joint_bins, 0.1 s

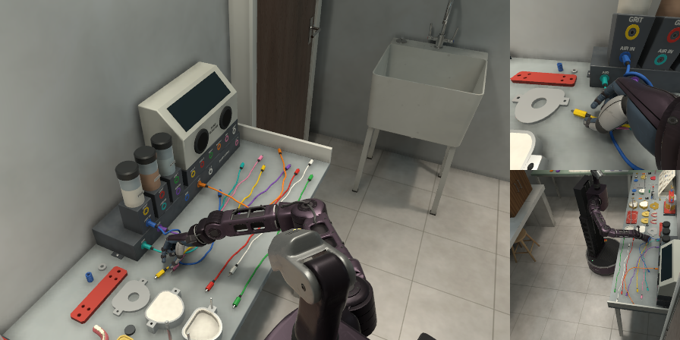R joints 73 47 -92 79 86 -24 45, 614 -139 40, 1 60 -80, 100 -2 0, 10, tips 12 23 104, 13 55 105, 5 37 63, -8 33 56, -17 33 50. Torso joints 664. Base. Camera -97 304 1012, 51 -60 -62, -76 -65 0

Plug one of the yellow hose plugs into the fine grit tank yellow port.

126 123 127 124 122 129 133 32 128 128 128 128 128 128 128 128 128 128 128 128 128 128 128 128 128 128 128
